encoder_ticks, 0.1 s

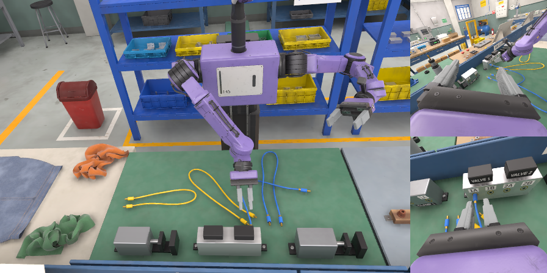R joints 120 -4 36 89 42 48 107, 652 -6 101, 80 2 -60, 3 -100 0, 23. L joints 119 113 69 125 -24 -41 109, 473 333 311, 71 -69 -12, -68 -63 -38, 86. Torso joints 762. Base. Camera 1293 -40 972, -76 -9 -64, -4 99 -9
3409,2006,2459,3057,2528,2597,3262,23,3404,3335,2830,3471,1772,1580,3285,86,762,0,0,2048

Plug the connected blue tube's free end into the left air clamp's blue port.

3488,2136,2449,3227,2399,2525,3298,23,3232,3298,2922,3551,1493,1821,3459,84,762,0,0,2048
